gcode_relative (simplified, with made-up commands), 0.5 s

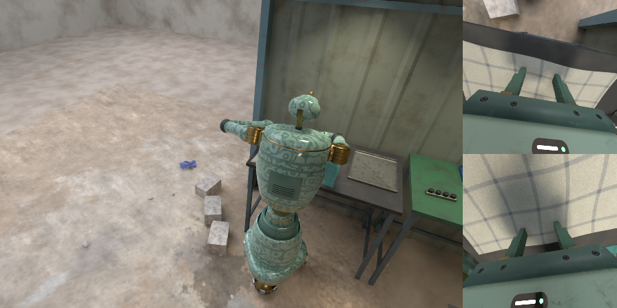R 375 45 13, 0 0 -100, 99 -14 0, 55. L 402 235 13, 0 1 -100, 99 -14 0, 54. Base. Camera -1245 -91 1206, 75 27 -60, 35 -94 2

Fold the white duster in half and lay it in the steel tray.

T1 G91 G1 X-0.2 Y-0.7 Z1.9 A0.1 B0.4 C0.0 S36.6
T2 G91 G1 X-0.4 Y0.2 Z-0.4 A-0.1 B-0.3 C-0.4 S36.0
